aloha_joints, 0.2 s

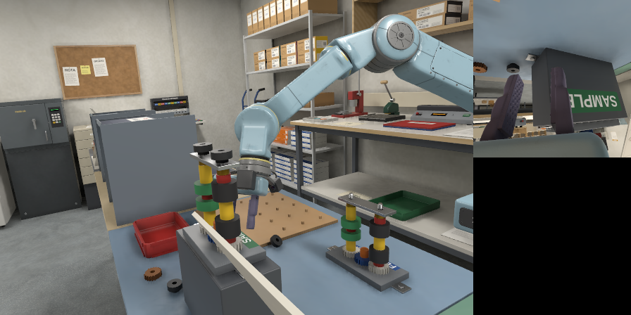R joints 29 55 16 69 -1 51 -81, 729 -174 92, 34 27 -90, -63 78 -1, 32. Torso joints 534. Camera 981 324 344, -42 -88 -22, -89 45 -8
[0.501, 0.963, 0.284, 1.207, -0.017, 0.888, -1.421, 0.44, 0.534]

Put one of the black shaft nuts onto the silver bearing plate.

[0.487, 1.074, 0.301, 1.090, 0.120, 0.712, -1.272, 0.44, 0.534]
